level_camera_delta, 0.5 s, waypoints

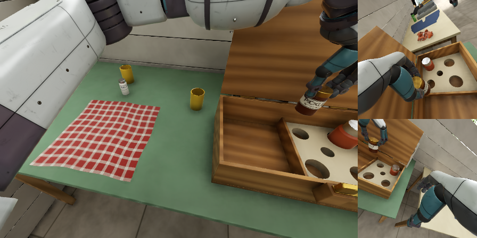R 640 161 -25, 0 100 0, 33 0 94, 100, tips 21 -2 154, 30 118 154, 6 118 154. L 381 221 317, -1 100 -1, -99 -1 -16, 39, tips 22 -24 153, 30 -83 154, 5 -84 155. Base. Camera 441, 0 72 69, 100 0 0

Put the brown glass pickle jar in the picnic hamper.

R500500500500500500501t500500500i500500500m500500500 L554562496500508499485t501474494i500515496m501510497 B500500500
